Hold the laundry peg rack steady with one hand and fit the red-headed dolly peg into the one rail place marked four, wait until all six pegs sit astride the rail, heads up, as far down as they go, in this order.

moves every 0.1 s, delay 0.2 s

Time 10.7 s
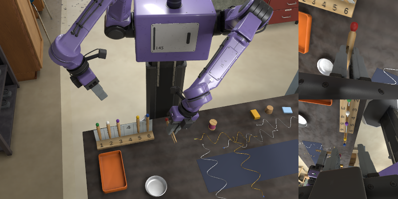C548 R464684422539592504454516587038e486607486 L526719405466594502590532529012e594628459

R555494477519532487500e496504491 L498484503522464514500
R555494477519531488500e497503491 L498485503523464514500
R555498479519530488500e500504492 L499485503523465513500
R553502482518528488500 L499484502522465513500
R550513488516523489500 L499485502522466513500
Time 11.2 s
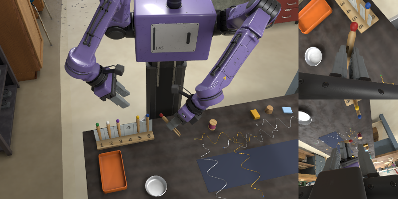C548 R488681411558581506503491600038e486609482 L525711406446584504549527583012e600626462

R546521493513518490500e496503492 L499486501520468512500
R537523497509513492500e492502493 L500489501517474510500
R527520499506508494500 L500492500512481507500
R515512500503505496500 L500495500507489504500
hold
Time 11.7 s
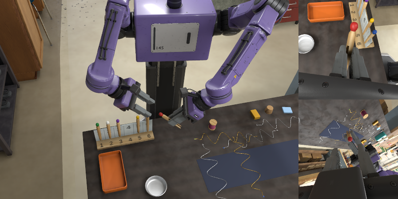C548 R506687407569572503526471592038e485611478 L525706407433574500507506600012e607624464

L499499500
R500500500500500500500
hold
L500500500
R502502500
R505505501
